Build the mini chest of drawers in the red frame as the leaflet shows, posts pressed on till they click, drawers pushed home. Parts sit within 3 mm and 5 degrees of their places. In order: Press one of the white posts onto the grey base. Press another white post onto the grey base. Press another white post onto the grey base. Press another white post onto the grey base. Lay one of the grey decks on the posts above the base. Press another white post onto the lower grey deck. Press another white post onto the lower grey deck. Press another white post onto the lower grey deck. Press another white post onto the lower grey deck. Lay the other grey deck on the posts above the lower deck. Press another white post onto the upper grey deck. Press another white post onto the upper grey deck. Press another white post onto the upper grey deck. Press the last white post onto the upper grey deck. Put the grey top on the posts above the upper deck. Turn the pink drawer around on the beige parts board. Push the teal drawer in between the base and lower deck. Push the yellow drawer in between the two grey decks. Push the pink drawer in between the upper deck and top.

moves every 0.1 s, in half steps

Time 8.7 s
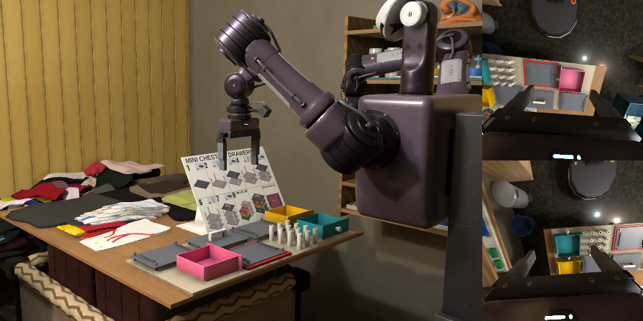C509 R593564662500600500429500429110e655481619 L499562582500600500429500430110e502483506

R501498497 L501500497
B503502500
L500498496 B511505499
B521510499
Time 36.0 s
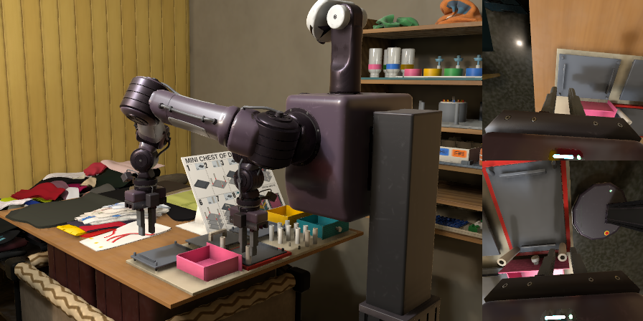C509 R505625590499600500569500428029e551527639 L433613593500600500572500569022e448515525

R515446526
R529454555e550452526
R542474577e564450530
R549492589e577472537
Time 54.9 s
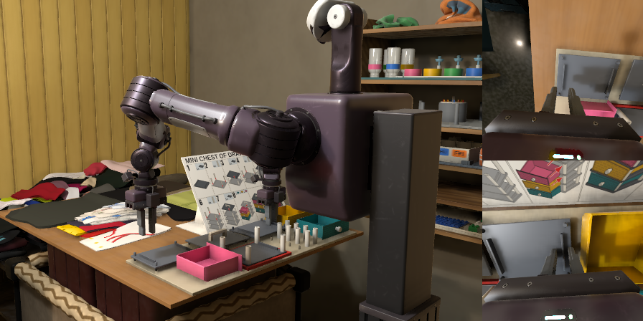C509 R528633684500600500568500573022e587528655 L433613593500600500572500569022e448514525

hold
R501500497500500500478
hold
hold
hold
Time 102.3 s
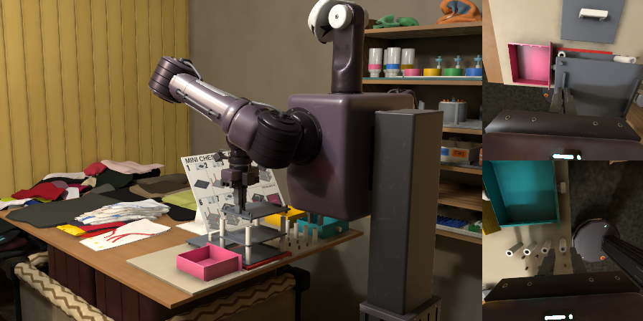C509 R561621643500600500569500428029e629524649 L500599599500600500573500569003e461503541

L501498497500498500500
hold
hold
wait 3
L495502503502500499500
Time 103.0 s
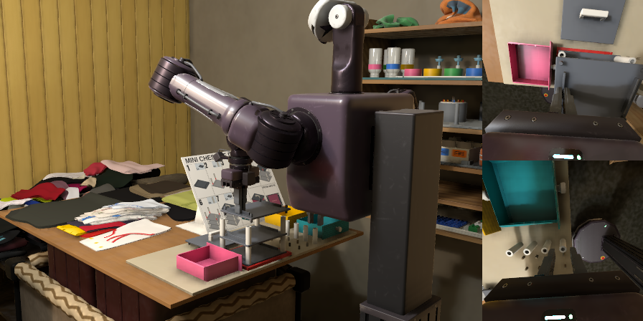C509 R561621643500600500569500428029e629524649 L500599599500600500572500569003e461503542

L489506509
L490510506
L495510503
L498508501
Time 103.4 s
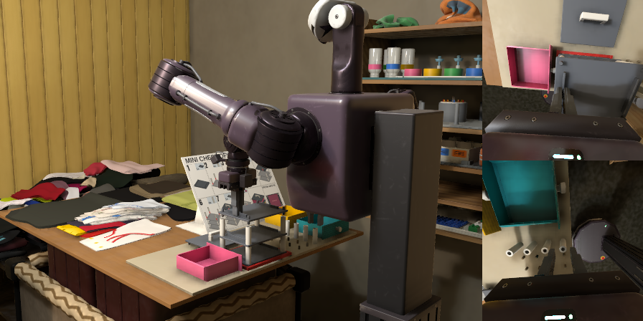C509 R561621643500600500569500428029e629524649 L498601601500600500572500569003e461505542

L501508497
L501508497
L501510497
L500510496
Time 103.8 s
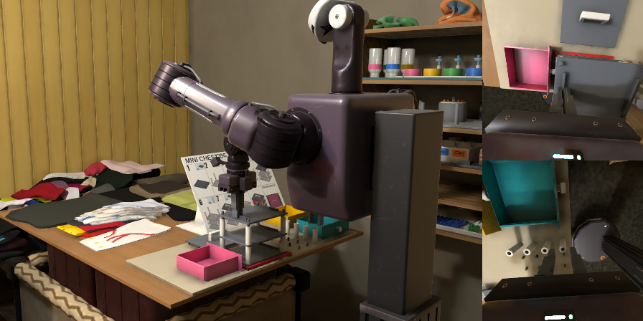C509 R561621643500600500569500428029e629524649 L498604601500600500572500569003e460506543

L500510496
L501508497
L501506497
hold
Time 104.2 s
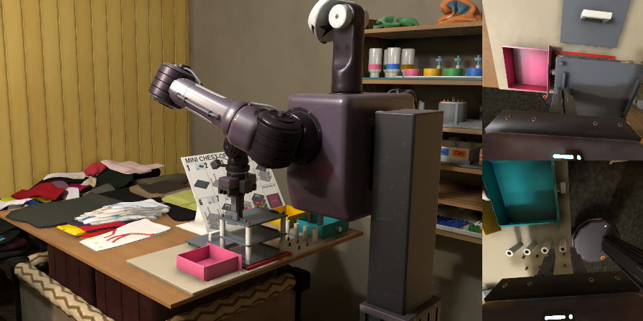C509 R561621643500600500569500428029e629524649 L498605601500600500572500570003e460507543

hold
L499502498
L501500497500500500519
hold
hold
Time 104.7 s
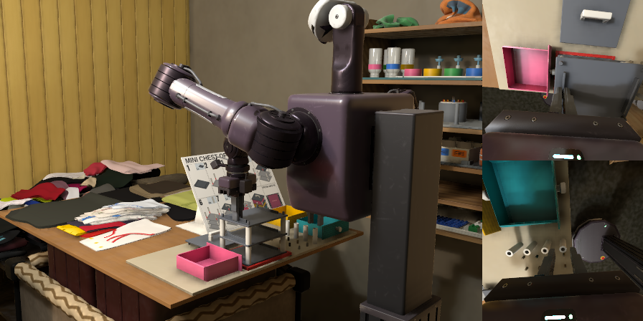C509 R561621643500600500569500428029e629524649 L498605601500600500572500570009e460507543

hold
hold
hold
L498496497
L500476496
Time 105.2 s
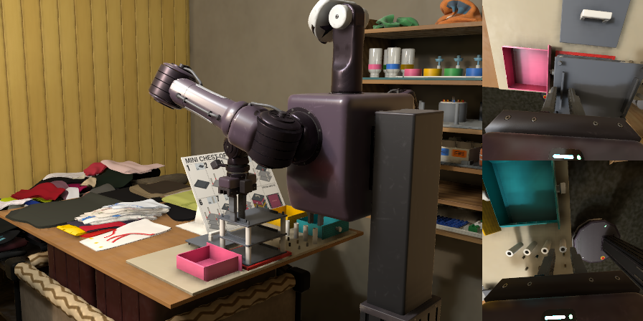C509 R561621643500600500569500428029e629524649 L498605601500600500572500569022e460507543

L496456493
L476448475
L457452453
L441468437e470482425
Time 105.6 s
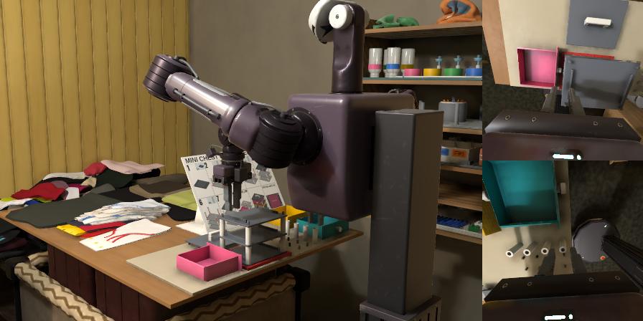C509 R562621643500600500569500428029e629524649 L493595596500600500572500570022e457502534

L429484430e471490418
L428490428e471500415
L428492428e478504414
L429492430e489494414
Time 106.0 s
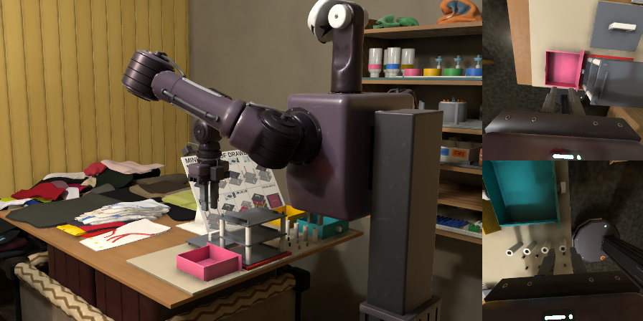C509 R561621643500600500569500428029e629524649 L476592581500600501572499570022e451501514

L431490429e498490416
L431490429e499500418
L433492432e498512425
L446494446e499514443
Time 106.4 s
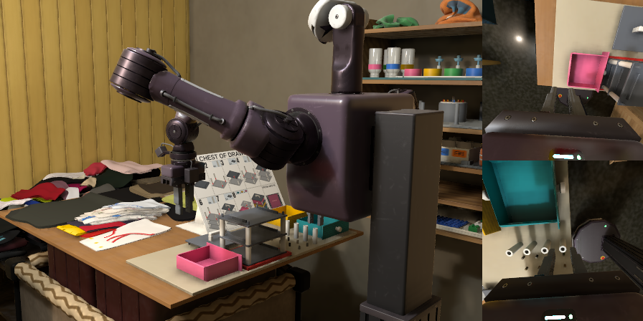C509 R561621643500600500569500428029e629524649 L461590566500600501572499569022e450501495

L462494462e501510462
L481496479e501504481
hold
hold
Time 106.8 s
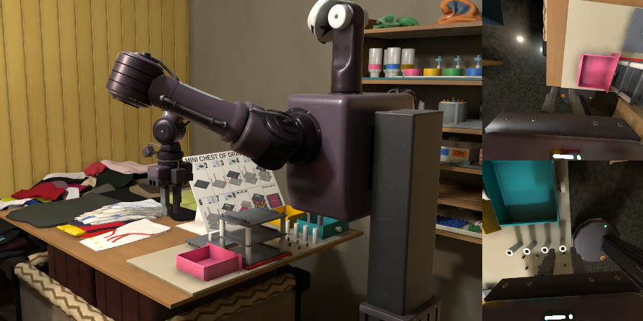C509 R561620643500600500569500428029e629524649 L455590561500600501572499569022e450503489

hold
hold
hold
R501520497
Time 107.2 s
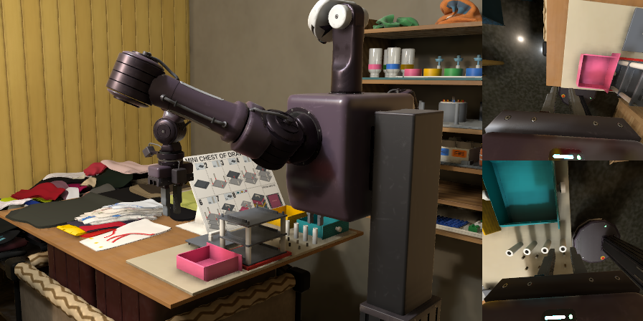C509 R561621643500600500569500428029e629524649 L456590561500600500572500569022e450503489

R501542497e486522508
R501548497e484526509
R503544498e488522507
R502526499500500500500e491516505
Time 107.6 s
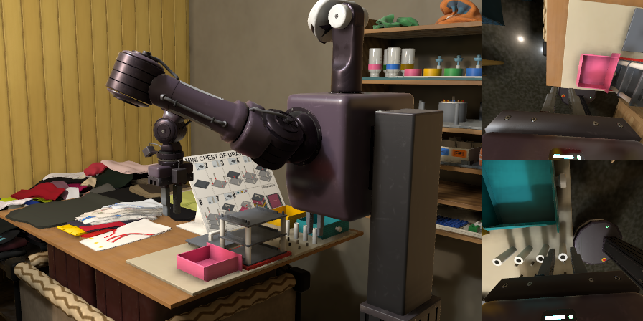C509 R561631643500600500569500428029e627528650 L455590561500600500572500569022e450502489

hold
hold
R501496497501500502471
hold
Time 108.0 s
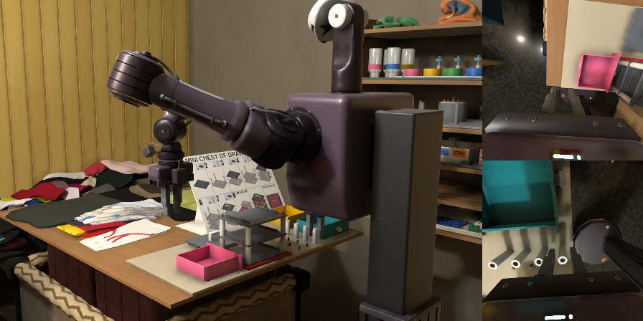C509 R561632643500600500569500428029e627530650 L456590561500600500572500569022e450502489

R502498499500500500500
hold
hold
hold
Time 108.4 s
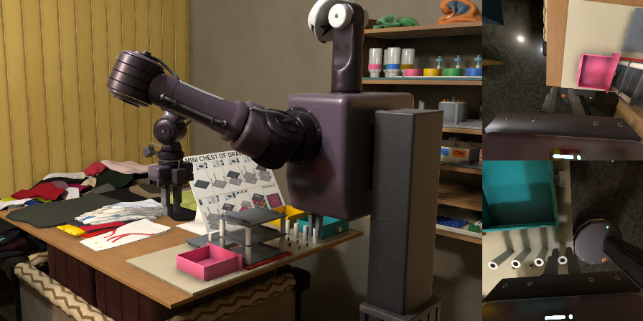C509 R561631643500600500569500428015e627530650 L456590561500600500572500569022e450502489

R501496497
R501476497
R501452497
R499428498
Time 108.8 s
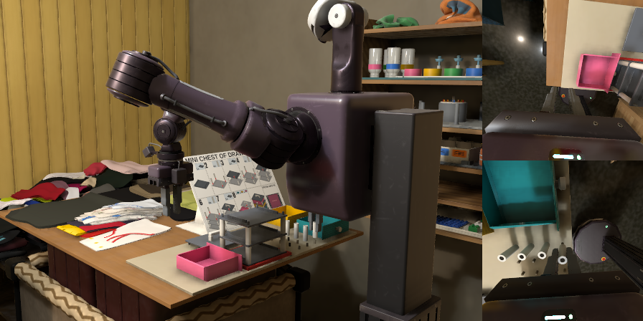C509 R561624643500600500569500428015e629529649 L456590561500600500572500569022e450502489

R496410498
R491404492
R481408488e485456502
R469418483e465436504
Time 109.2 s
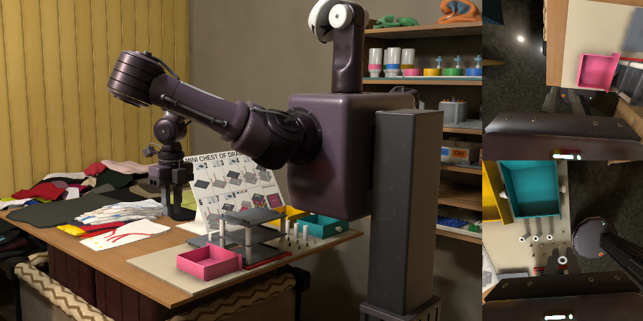C509 R558604641499600500569501428015e630522648 L456590561500600500572500570022e450503489

R457426478e451424503
R445444472e435426503
R433460467e421438504
R426476464e411442498
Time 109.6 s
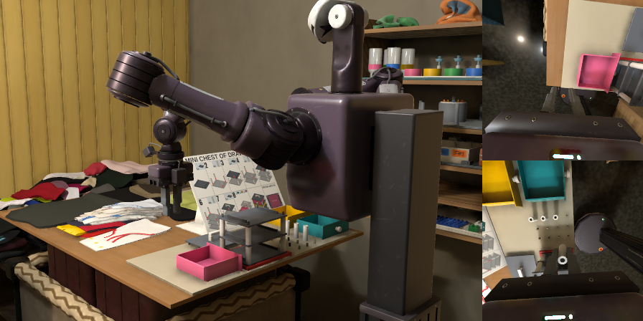C509 R544592635500600500569500428015e617507649 L456590561500600500572500569022e450503489

R420488461e405452495
R416496459e399468494
R413498458
R411498459
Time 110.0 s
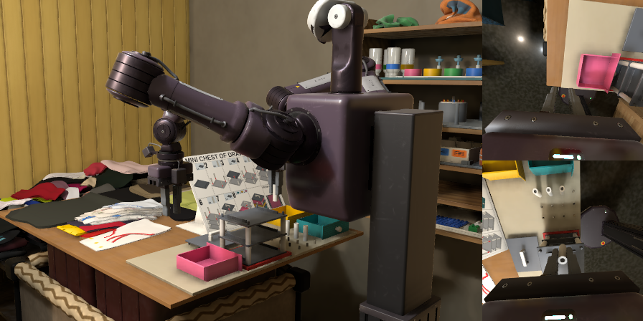C509 R525592627501600500569500428015e595499647 L455590561500600500572500569022e450503489

R413498458
R412498456
R413498458e407496466
R413498458e410498460
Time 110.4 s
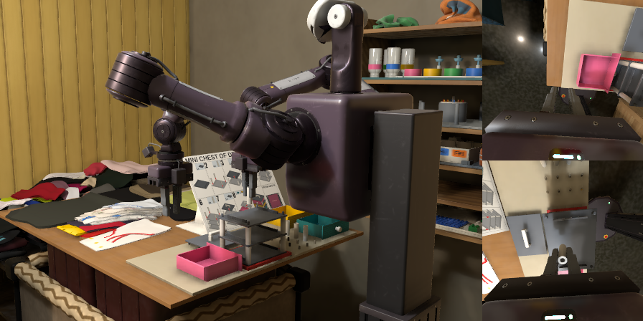C509 R507592619501600500569499428015e573498642 L455590561500600500572500569022e450502489

R417498460e416506459
R432504466e430510462
R448510475
R465508483
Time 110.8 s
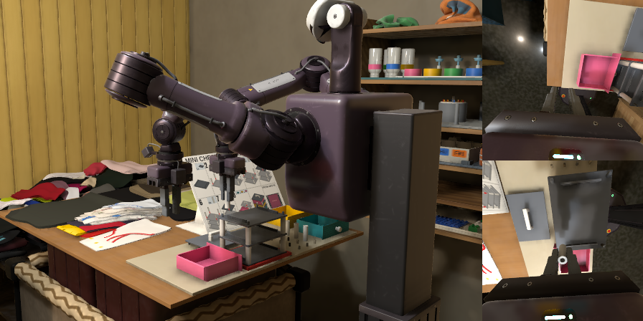C509 R489593611501600500569500428015e558499634 L455590561500600500572500570022e450502489

R478504490
R490502494
R495504496
hold
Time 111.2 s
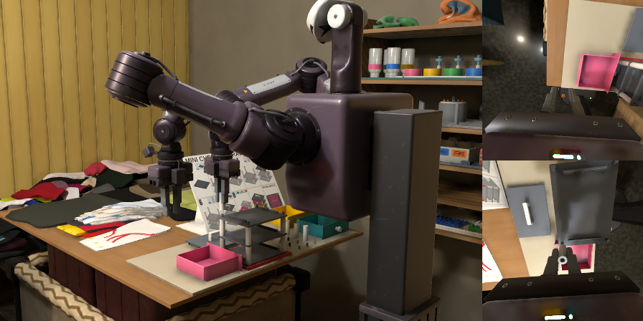C509 R486594609500600500569500428015e554500632 L455590561500600500572500569022e450502489

hold
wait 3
R504498500
R505498501
R505498501
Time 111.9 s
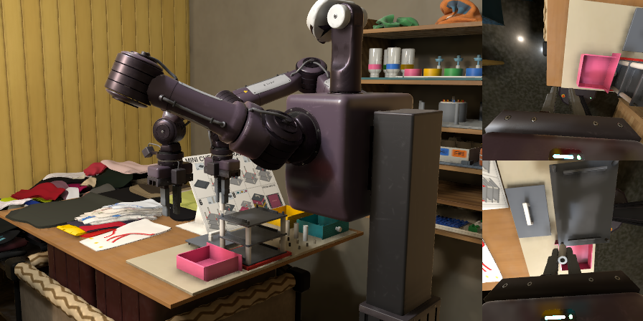C509 R486594610500600500569500428015e554500632 L455590561500600500572500569022e450503489

hold
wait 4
R503506501
R503512501
R503512501
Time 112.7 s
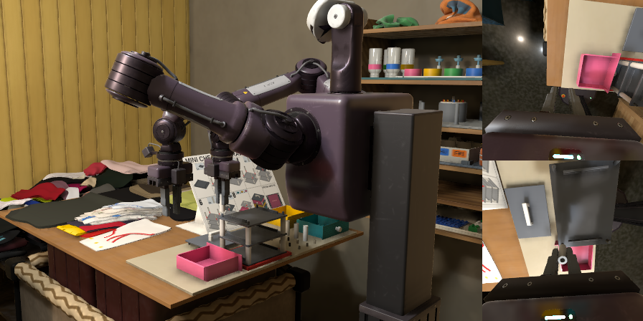C509 R486595610500600500569500428015e554501632 L455590561500600500572500569022e450503489

R503512501
R504512500
R504514500
R504516500
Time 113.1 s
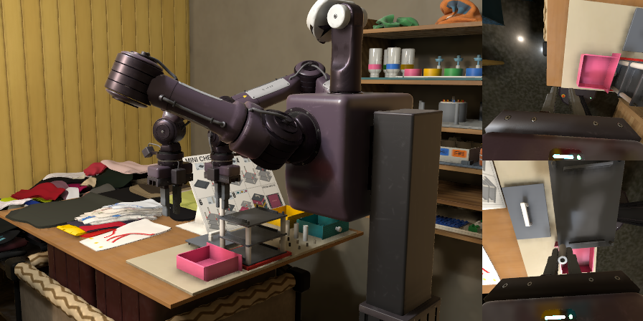C509 R486599610500600500569500428015e553503633 L455590561500600500572500569022e450503489

R504516500
R504518500
R504522500
hold
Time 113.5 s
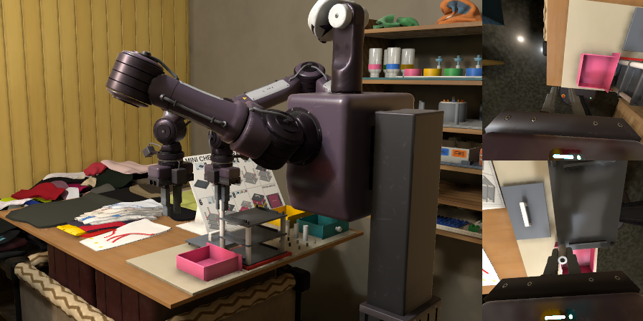C509 R486600610500600500569500428015e553504633 L456590561500600500572500569022e450502489

R504522500
hold
hold
R504510500
R504502500499500498514
